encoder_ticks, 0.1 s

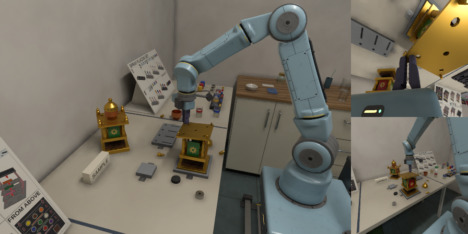R joints 25 21 23 109 -26 63 -60, 501 -54 165, -3 1 -100, -71 70 3, 5. Torso joints 507. Base. Camera 347 725 590, 22 -86 -46, -96 -26 3
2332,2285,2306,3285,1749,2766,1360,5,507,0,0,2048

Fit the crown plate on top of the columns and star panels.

2328,2287,2304,3298,1748,2739,1374,0,507,0,0,2048
